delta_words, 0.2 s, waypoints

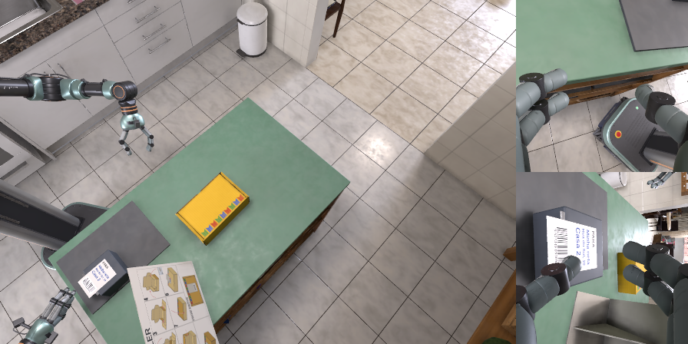R -627 1082 42, 27 44 86, 31 -88 35, 36, tips 0 -27 145, 12 26 147, -12 27 147. L -499 1117 603, 8 71 -70, -84 -33 -43, 59, tips 0 39 146, 12 -38 146, -12 -38 147. Base. Camera 1251, -1 91 41, 100 1 0

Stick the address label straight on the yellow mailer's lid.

R left 6 down 26 tipaway 5 cw 1 tipright 4 close 6t500503499i500497499m500497499 L right 0 open 1t500500500i500499500m500500500 B500500500
